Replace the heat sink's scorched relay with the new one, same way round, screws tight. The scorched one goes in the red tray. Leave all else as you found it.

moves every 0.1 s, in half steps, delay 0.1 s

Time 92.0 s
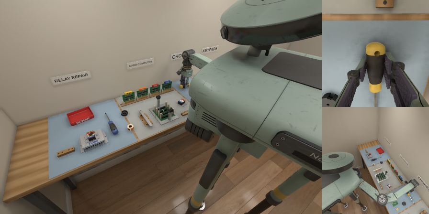C540 R552655506500600500450500587032e597600428

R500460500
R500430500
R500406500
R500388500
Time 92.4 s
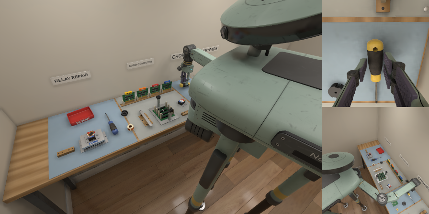C540 R552643506499600500450500587033e596595428

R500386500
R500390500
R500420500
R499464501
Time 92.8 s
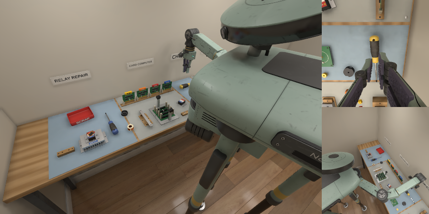C540 R552619506499600500450499587008e592583428

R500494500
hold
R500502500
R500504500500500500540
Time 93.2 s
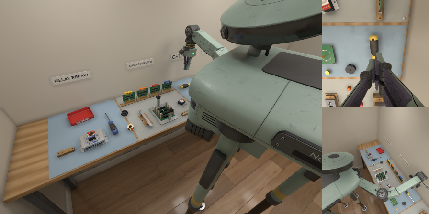C540 R552617506500600500450500587000e590581428

R500516500500498500540
R500534497500498500540
R500558497500496500540
R501574496500494500540
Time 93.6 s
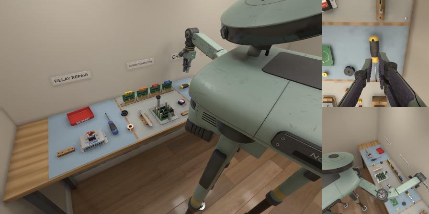C540 R552622506500600500449500586017e592582428

R500580497500494500534
R500570497500494500500
R500548497
R500528497
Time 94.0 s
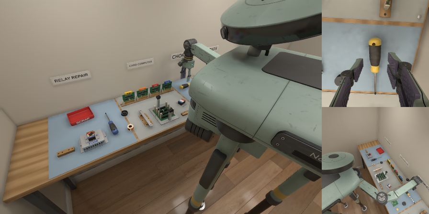C540 R552638505500600500445500584053e596591427

R500512497
hold
hold
R500506500
R500516500
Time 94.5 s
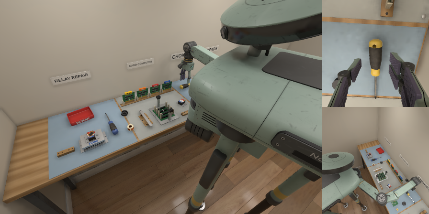C540 R552641505500600500445500584056e597592427

R501530501
R501540501
R501544501
R499544501
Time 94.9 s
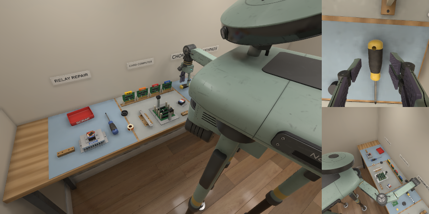C540 R552647505500600500445500584056e597595427

R500532500
R500522500
hold
R500502500
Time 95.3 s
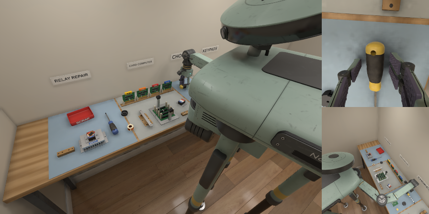C540 R552654505500600500445500584056e598599427

R500500500500500500460
R500500500500500500460
R500500500500500500460
R500498500500500500460
